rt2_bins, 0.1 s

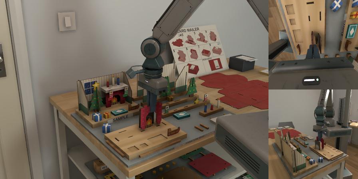R 325 385 110, 0 0 -100, 95 32 0, 3. Camera -577 710 549, 90 -26 -36, -27 -96 1

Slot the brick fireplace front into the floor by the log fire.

0 128 128 126 128 128 128 255
